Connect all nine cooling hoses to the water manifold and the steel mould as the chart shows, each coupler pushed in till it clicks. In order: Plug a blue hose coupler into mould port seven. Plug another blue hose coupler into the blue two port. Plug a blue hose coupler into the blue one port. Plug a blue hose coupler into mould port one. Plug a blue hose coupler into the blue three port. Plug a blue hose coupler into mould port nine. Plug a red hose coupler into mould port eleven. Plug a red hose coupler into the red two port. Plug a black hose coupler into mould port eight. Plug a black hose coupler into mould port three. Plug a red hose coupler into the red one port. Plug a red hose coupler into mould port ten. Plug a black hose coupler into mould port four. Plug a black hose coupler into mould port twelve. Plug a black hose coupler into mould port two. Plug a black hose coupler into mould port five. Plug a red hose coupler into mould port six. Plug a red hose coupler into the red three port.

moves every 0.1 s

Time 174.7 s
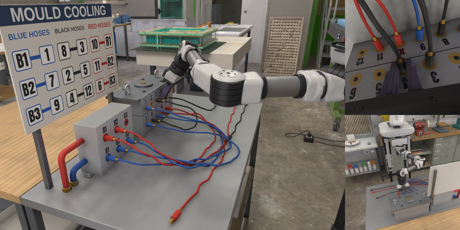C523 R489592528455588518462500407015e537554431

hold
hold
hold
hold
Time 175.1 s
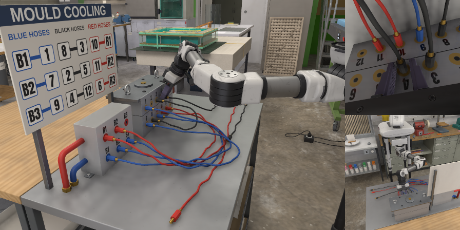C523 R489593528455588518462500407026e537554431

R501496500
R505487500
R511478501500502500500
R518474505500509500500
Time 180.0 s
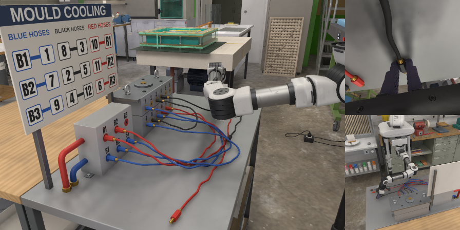C523 R554618575512587548403500524014e541575457

R499478499500495500500
R497467498500489500500
R495464497500484500500
R494463495500481500500e496477498
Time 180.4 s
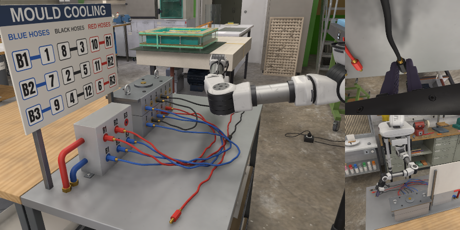C523 R553607574506587549401500511014e539570456

R492464493500480501500e496475497
R489465492500479501500e497476497
R486466490500480500500e497477495
R483468488500480500500
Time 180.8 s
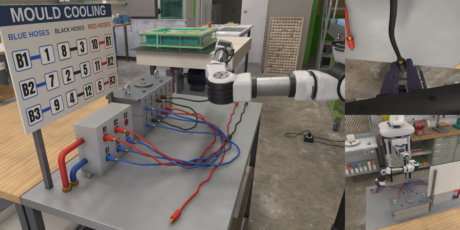C523 R549593571491587549402500482014e538560455

R480472486500480500500
R476475485500480500500
R472481482500480500500
R469487481500480501500
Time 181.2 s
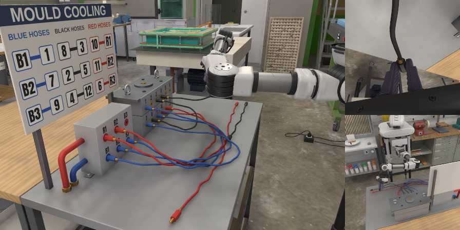C523 R539583565478587544410500456014e537553452

R467491480500480501500e499490489
R467496480500480500500e499492488
R466499480500480500500e499494489
R466503480500480501500e500497492
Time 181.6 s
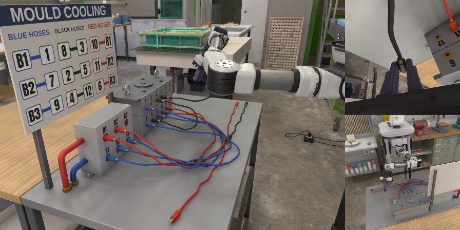C523 R528581558468587538424501435014e537550447

R466504480500480501500e500497495
R468510481499480501500e500501497
R470513484500480500500e500501499
R476524488500481500500
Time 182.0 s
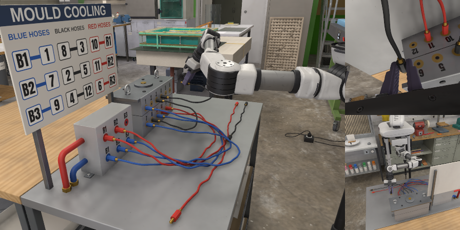C523 R514583550458587527445500416014e537550446

R480531491500483500500
R486541496500490501500
R490549500e501524502
R491546503e501521502
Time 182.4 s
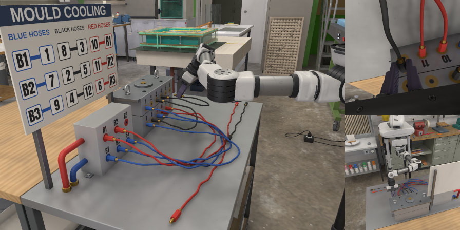C523 R506597547454587519463500407014e537558447

R492535503
R495520502
hold
hold
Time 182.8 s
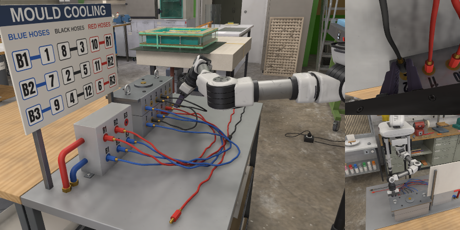C523 R504610549453586519462500407014e537562447

hold
hold
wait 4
R499500500
R497500501
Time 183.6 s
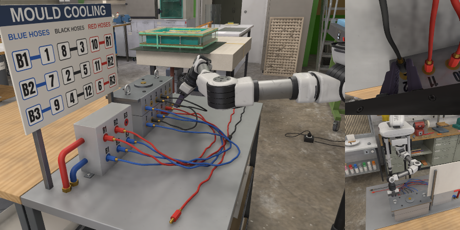C523 R504609549453586519462500407014e537562447

R495500502
R495500502
R495500502
R495500502
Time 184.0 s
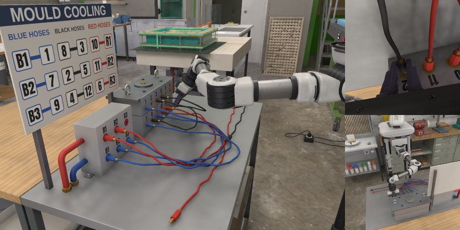C523 R501610549453586519462500407014e537563448

R494500502
R494500502
R493500503500500500500
R493500503
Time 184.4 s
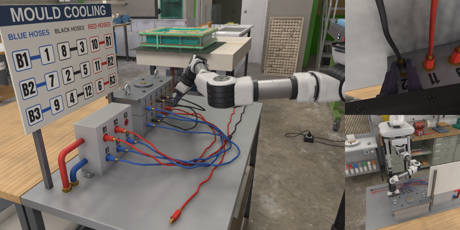C523 R500610550454587519462500407014e537563449

R492500503
R490500504
R490500504
R490500504
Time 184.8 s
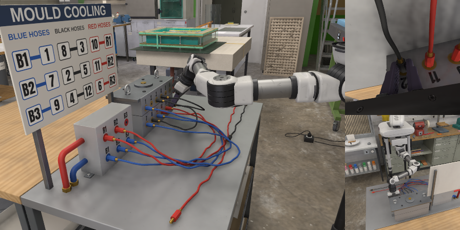C523 R499609551455588518462500407015e538563451

R488500505
R487500505
R499501500500500501500
R499501500501500502500
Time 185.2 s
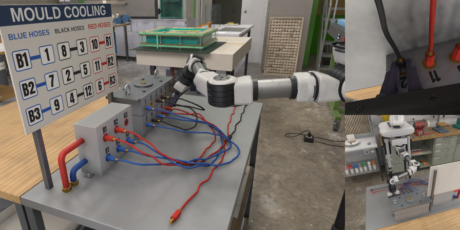C523 R498609551455588517462499407015e538563452

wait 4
R500500500
hold
hold
hold
R500500500500500500514
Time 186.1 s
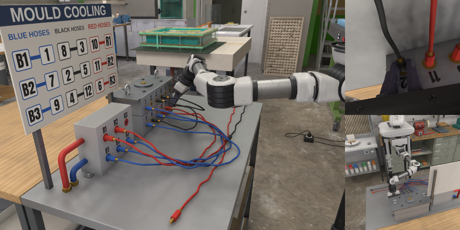C523 R498609551454587518462499407014e538563451

R500500500500500500511
hold
hold
hold
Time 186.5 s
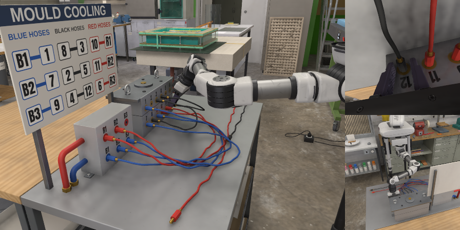C523 R498609551454587518462499407025e538563451

R503491499
R506479498
R510466497500506499500
R513460497500514499500e498482485
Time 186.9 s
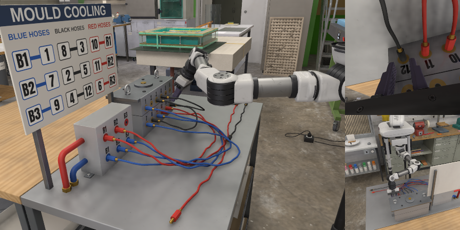C523 R501600550456587520457500409025e537560449

R517457497500519499500e498480482
R521459499500520500500e498481485
R528466503500520500500
R535472507500520500500
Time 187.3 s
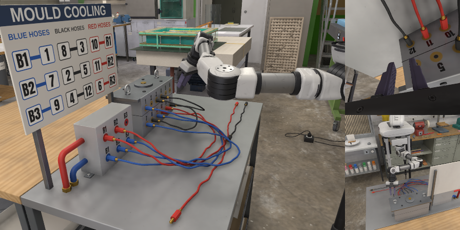C523 R509586550462587531437500423025e537553443

R542482510500520499500
R545491513500519499500
R547498515500519499500
R547500516500520500500
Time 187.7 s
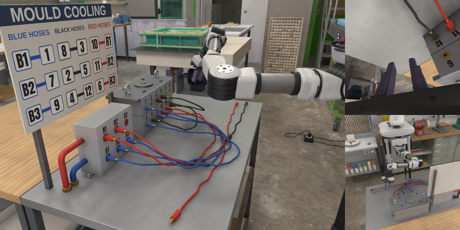C523 R529581555473587541416500446025e537553444

R547500515500520500500e500500508
R547501515500520500500e500499509
R548502515500520499500e500501511
R547504515500520499500e501505514
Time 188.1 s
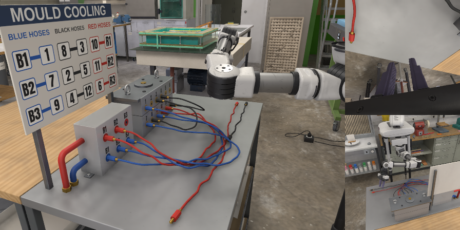C523 R549581561486587547404500471025e537554448

R546507515501520499500e501507514
R546511515501520499500
R545515514500520500500
R544517514500520500500
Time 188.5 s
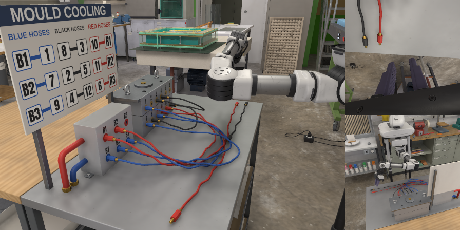C523 R567586566499587549400500499025e538557454

R542522514500520499500
R540525513500520499500e505515518
R538528513500520500500e505515516
R536529512501519500500e506517516
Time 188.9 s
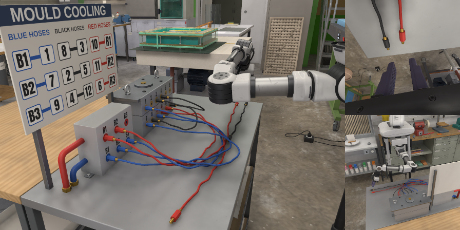C523 R583596572513587548404500527025e540563462

R530529510500517499500e506518515
R524524508500514499500
R514515505500509500500
R506506502
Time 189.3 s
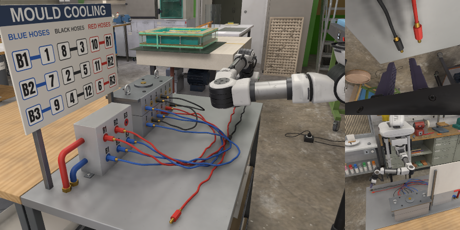C523 R592605575522587545410500543025e542569467

hold
R500500499
hold
R501507500500499500500
R501514500500497500500
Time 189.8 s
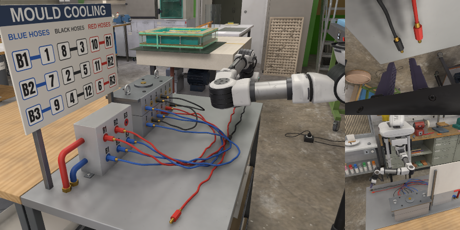C523 R592605574521587545409500542025e542570467

R502521500500496500500
R501522500500496500500
R501520500501497500500
R500517500
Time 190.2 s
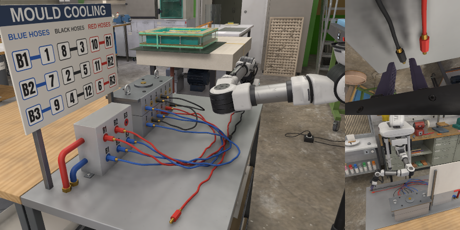C523 R592614574519587546407500538025e543575466

R500514500500499500500e501504499
R500513500
R500508500
hold
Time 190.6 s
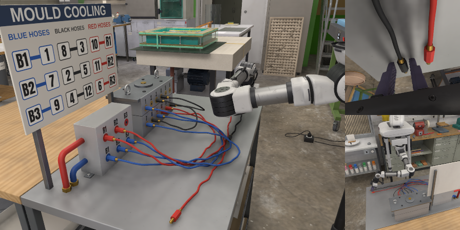C523 R593618575519587546407500537025e543576466

hold
R500502500500500500475
hold
hold
hold
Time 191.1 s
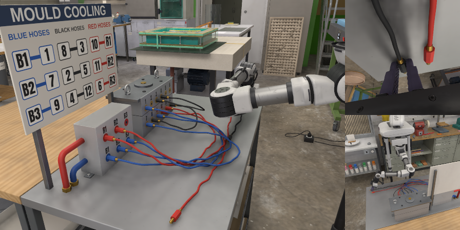C523 R592618574519586547407500537015e543577465

hold
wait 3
R498488501500498500500
R495473501500495500500
R486456502500489500500e495476502
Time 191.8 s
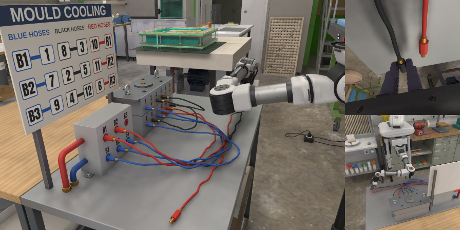C523 R591614575517586547406500534015e543574466

R477450502500484500500e494471500
R471447503500480500500e495468501
R469448503500479500500e496469500
R468448502500480500500e497467500
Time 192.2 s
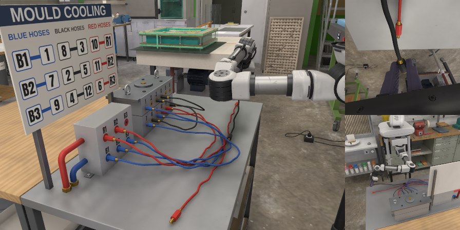C523 R581593576505586550400501509015e541562466

R467448501500480500500e498467501
R466449500500480500500e500468501
R466449500500480501500e502466503
R465450499502480502500e502469500
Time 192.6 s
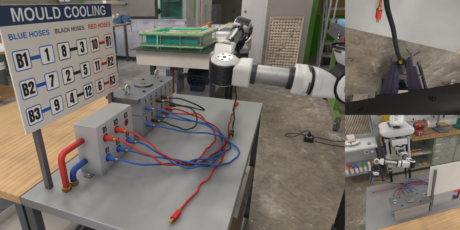C523 R566570576489586549402500478015e541549467

R465449498505480502500e502470497
R463450497508480503500e502472494
R462449497509480505500e502473491
R462450497510480506500e504473495
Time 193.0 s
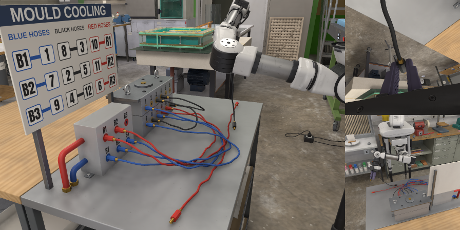C523 R551549575471580553412500452015e541537464

R462449497510479506500e505473496
R462450495508479506500e507473499
R461453491505480505500e509472501
R459464482502480503500e507476496
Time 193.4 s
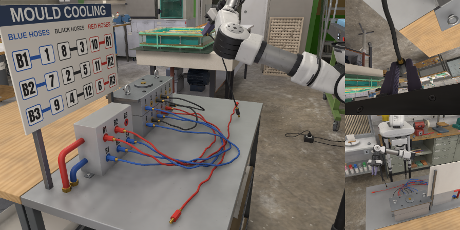C523 R537532573453573550427501431015e544526464

R457477472501480502500e503484488
R460499461500480501500e497495479
R466518455500480500500e493504472
R472530454499482498500
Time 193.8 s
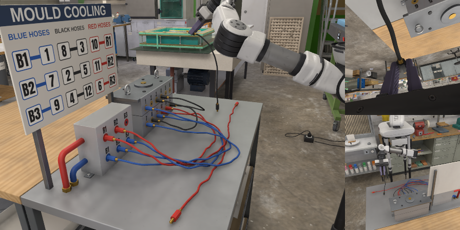C523 R521529559440572536449501414015e543523456

R476533454498485496500
R477535455497491494500
R478536456496496493500e492521463
R478536456496499492500e495520459
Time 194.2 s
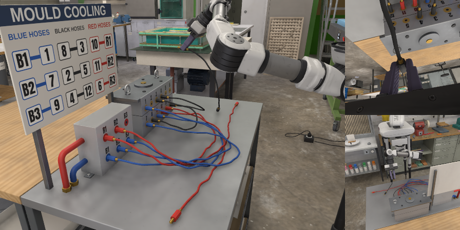C523 R511543541441577524462500407015e540531442

R479535456497500492500
R478535456497500493500
R478535456497500493500
R478535457497500493500e503521465
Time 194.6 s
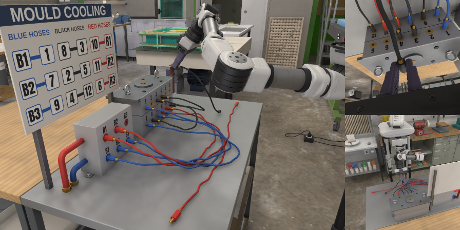C523 R501559521450584521462500407015e539541426

R478535457497500493500
R478537459
R479541464
R480546476
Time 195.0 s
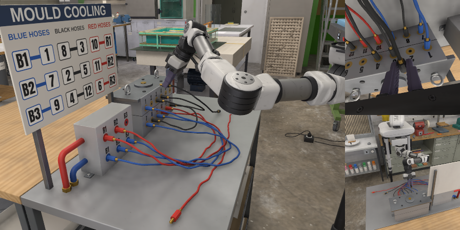C523 R492575505454587519462500407015e541551413

R482550487e505527487
R485546497e503521494
R489535501
R494519502
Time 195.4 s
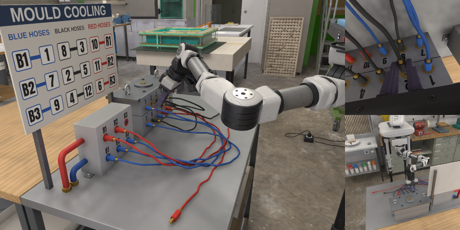C523 R486592504454587519462500407015e542561410

hold
R500500500
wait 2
R498499501
R496497501
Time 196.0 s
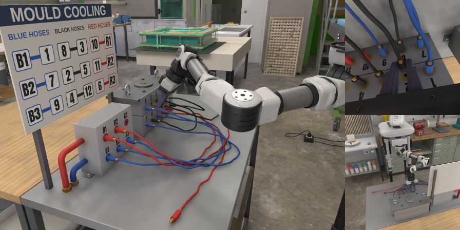C523 R486592504454587519462500407015e542562410

R495497502
R495499502
R494500502
R494500502
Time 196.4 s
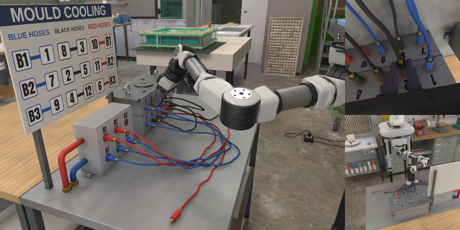C523 R483592505454587519462500407015e542561412

R494500502
R494500503
R493500503
R493500503
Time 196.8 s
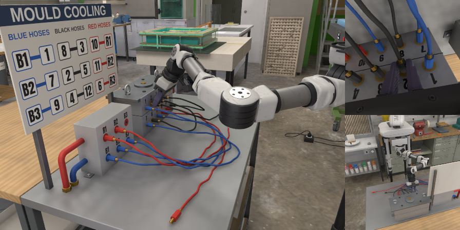C523 R482592505454587518463500407015e541561413

R492500503
R490500504
R490500504
R489500504
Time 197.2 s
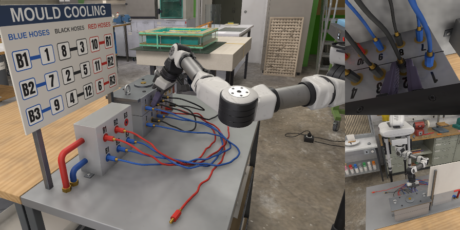C523 R481592506455588518462500407015e541561415

R488500505
R489500505
R499501500501500501500
R499500500501500502500
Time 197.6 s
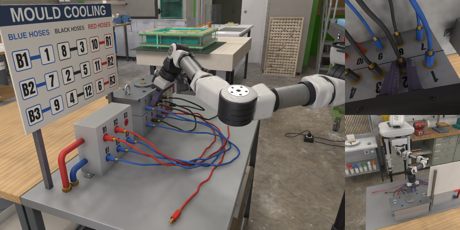C523 R480592506456588518462500407015e541561415

hold
hold
R498500501
hold
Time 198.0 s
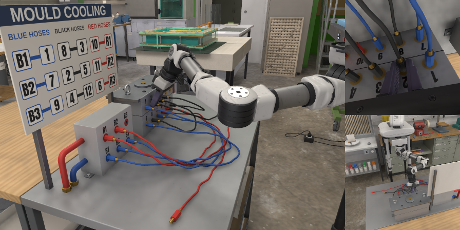C523 R480592506455588518462500407015e541561415

hold
R500500500500500500500
hold
hold
hold
R500500500500500500514
R500500500500500500511
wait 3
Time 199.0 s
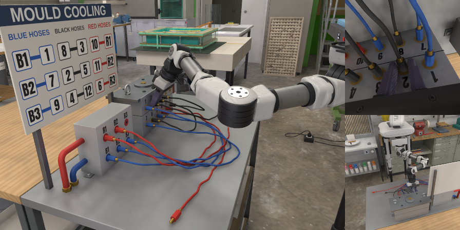C523 R480592506455588518462500407028e541561415

hold
R501498500
R505488500
R510478500500502500500
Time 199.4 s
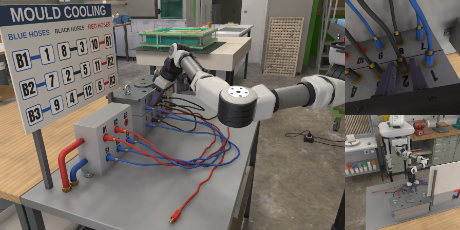C523 R480591506455588518462500407026e541561415

R517474503500508500500
R523477508500515500500
R528483513500519500500e502494493
R531489517500520499500
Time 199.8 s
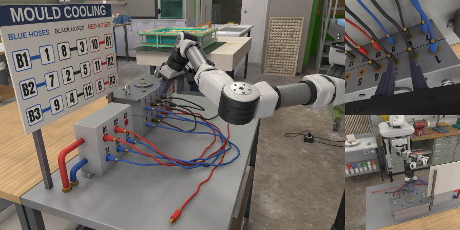C523 R489581509459587526447500415026e541558412

R532495519500520499500
R533499521501520500500
R532500521501519500500
R533500521500519500500e499502503
